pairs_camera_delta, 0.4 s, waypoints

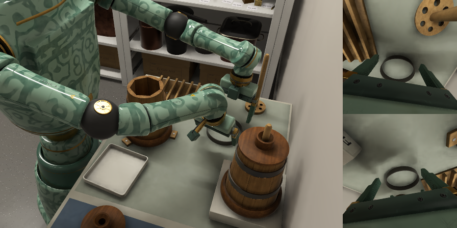R 144 62 1036, 20 46 87, -83 -39 40, 110. L 205 -6 1107, -8 80 59, 84 38 -39, 110. Base. Camera 796, 0 -72 -69

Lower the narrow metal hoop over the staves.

R: position x=+0 y=+2 z=+3 rotation rx=+0.0 ry=+0.2 rz=-0.2 grip=+1 | L: position x=+0 y=+3 z=+2 rotation rx=+0.0 ry=+0.2 rz=-0.3 | base forward=+0 left=+0 turn_left=+0.0
